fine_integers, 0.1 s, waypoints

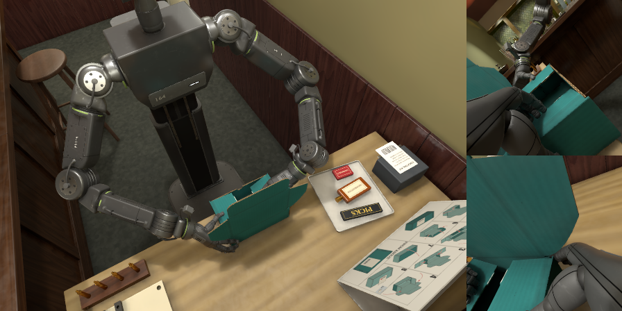R 505 -56 912, -18 87 -46, 95 2 -32, 81, tips 20 -5 103, 19 91 103, 3 101 103, -13 108 94, -29 98 78. L 475 126 906, -1 -28 -96, 2 96 -28, 64, tips 12 -2 105, 18 -78 106, 3 -78 106, -11 -78 102, -23 -78 90. Base. Camera 887 -135 1818, -55 20 -81, 47 88 -10
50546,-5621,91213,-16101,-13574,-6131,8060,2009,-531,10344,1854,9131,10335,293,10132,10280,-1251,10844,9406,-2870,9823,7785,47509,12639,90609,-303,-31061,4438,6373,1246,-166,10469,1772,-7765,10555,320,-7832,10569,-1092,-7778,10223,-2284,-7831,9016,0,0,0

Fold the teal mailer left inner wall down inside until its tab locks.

50402,-5664,90556,-16212,-13723,-6158,7411,-554,737,10234,1881,9216,10279,287,10115,10286,-1272,10796,9340,-2870,9819,7793,47563,12642,90549,-301,-31050,4551,6265,1253,-185,10468,1773,-7721,10595,421,-7729,10568,-1089,-7722,10219,-2283,-7483,9115,43,-79,6
